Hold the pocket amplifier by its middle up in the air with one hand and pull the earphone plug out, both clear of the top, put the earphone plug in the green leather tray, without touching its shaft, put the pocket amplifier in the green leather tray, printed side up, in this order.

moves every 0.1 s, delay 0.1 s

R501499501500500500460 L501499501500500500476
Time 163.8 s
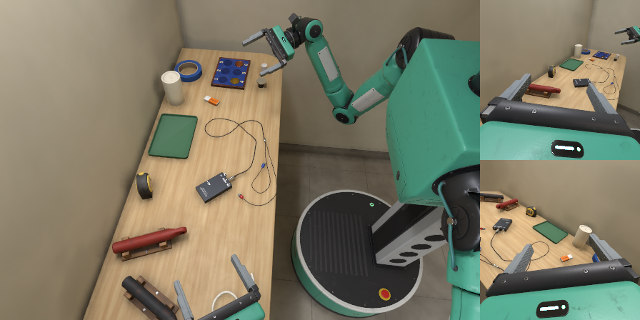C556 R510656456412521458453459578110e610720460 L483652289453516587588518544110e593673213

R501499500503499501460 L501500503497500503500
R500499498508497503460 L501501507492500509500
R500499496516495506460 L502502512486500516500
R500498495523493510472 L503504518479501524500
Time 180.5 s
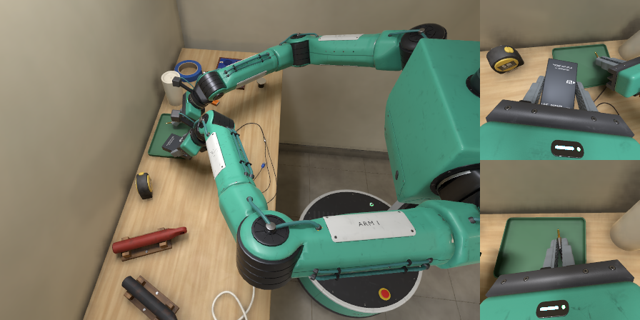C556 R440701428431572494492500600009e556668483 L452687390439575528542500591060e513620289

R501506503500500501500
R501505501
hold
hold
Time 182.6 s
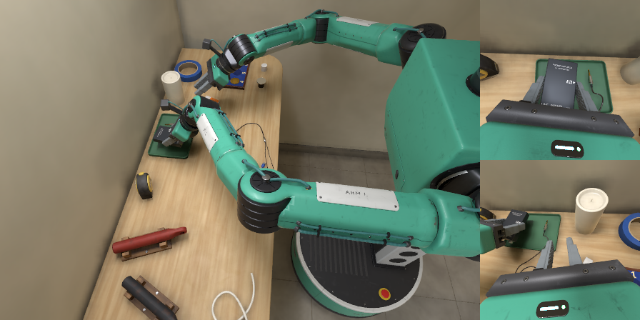C556 R465677448425566488484500599026e582657509 L439697408436575517526500596060e513631317

R512491509500499501500 L498512499
R505495503500499501500 L500505498
hold
L501498499
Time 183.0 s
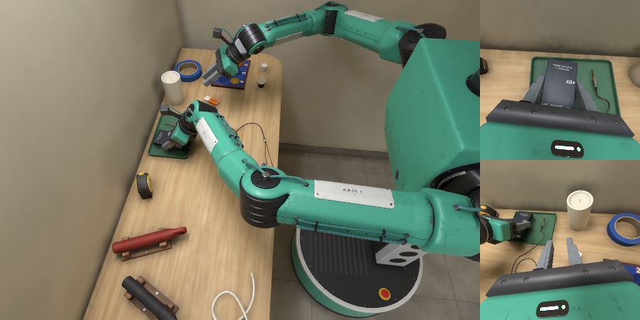C556 R469674452424564487483500598026e586655512 L438702408436575517526500597060e514634319

R501499500
hold
R501499499
L501498497
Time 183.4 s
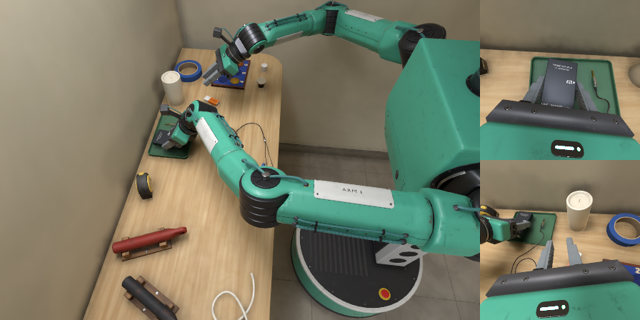C556 R469675452424564487483500598026e586655512 L438702409436575517526500597060e514634319

hold
hold
hold
L501502500500499500500
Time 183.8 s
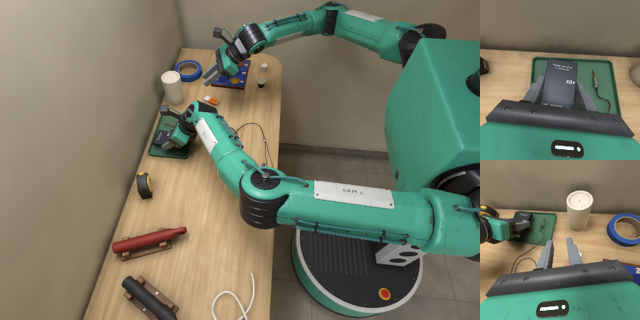C556 R469675452424564487483500598026e586655512 L438702408436575517526500597060e514634318

L502505501
L502506500500499501500
L501504499
hold
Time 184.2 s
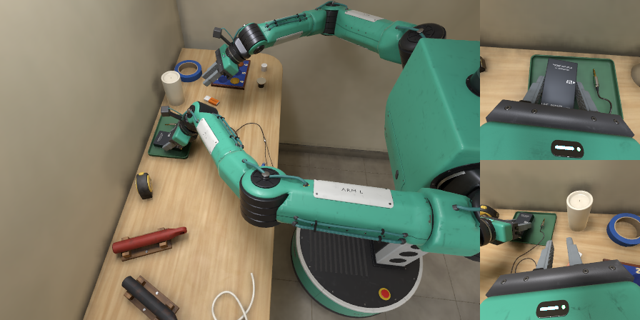C556 R469675452424564487483500598026e586655512 L438704408436575516525500597060e514635320

hold
hold
L501499499501500500513
hold
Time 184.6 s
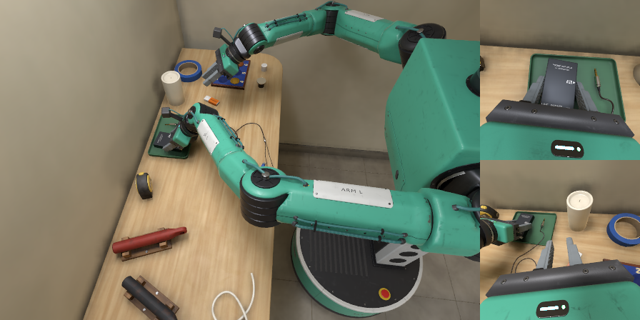C556 R469675452424564487483500598026e586655512 L438705409436575516525500597060e514635320

L502499499500500500500
hold
hold
hold
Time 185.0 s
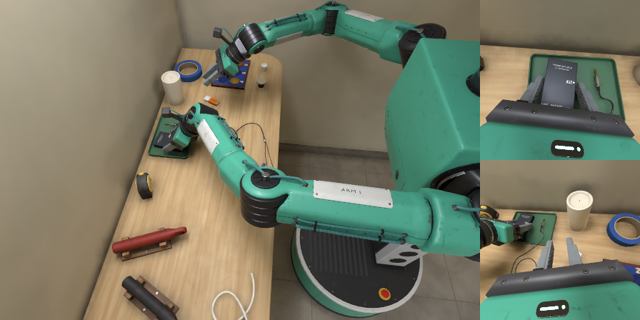C556 R469675452424564487483500598026e586655512 L438705409436575516525500597073e514635320

L502494498
L505486498
L509477496
L514469493e497478488
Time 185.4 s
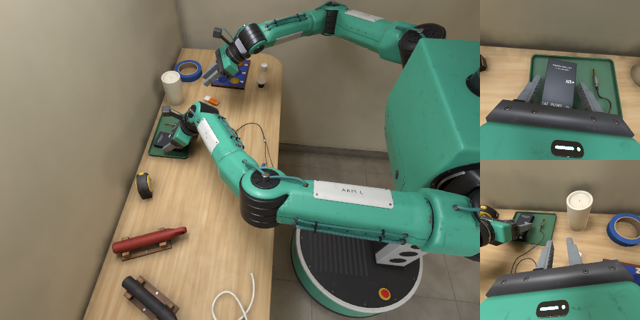C556 R469675452424564487483500598026e586655512 L439701408436575516525500597073e513632317

L519465489
L527465483
L532466479
L532467477
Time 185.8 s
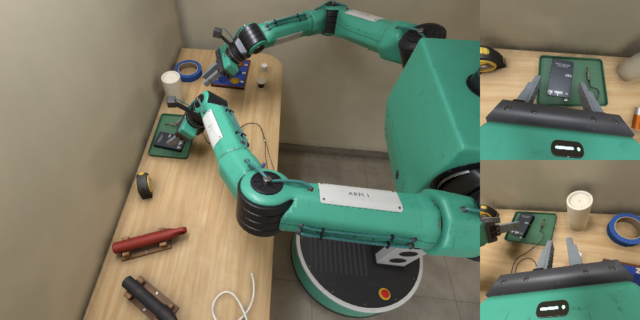C556 R469675452424564487483500598026e586655512 L449687403435574516525500597073e512620306

L528472480
L521480485
L513488491
L506495496
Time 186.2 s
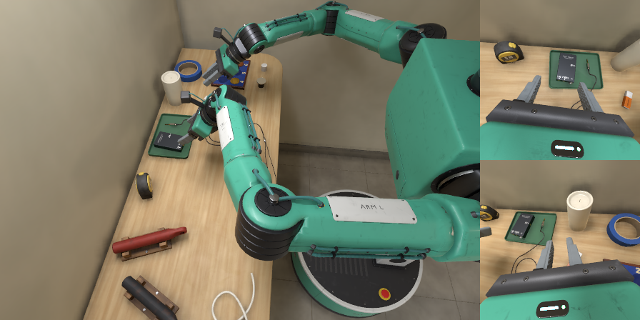C556 R469674452424564487483500598026e586655512 L459676396435574516525500597073e513614297

hold
hold
L501499499
hold
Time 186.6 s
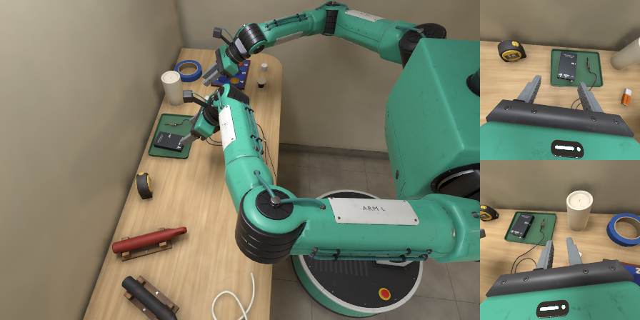C556 R469675452424564487483500598026e586655512 L460676395436575516524500597073e513613297

hold
hold
hold
hold
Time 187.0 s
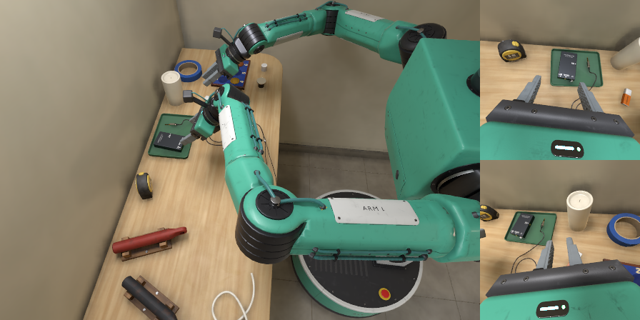C556 R469675452424564487483500598026e586655512 L460676395436575516524500597073e513613297

hold
hold
hold
hold
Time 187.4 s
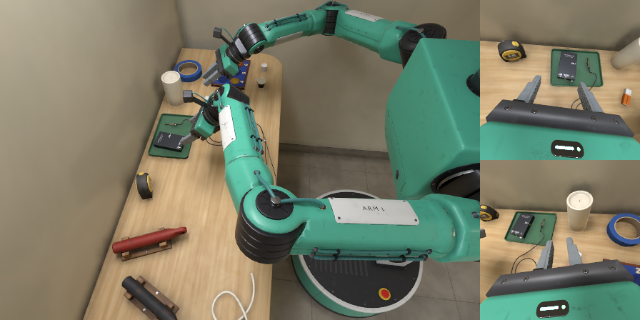C556 R469675452424564487483500598026e586655512 L460676395436575516524500597073e513613297

done
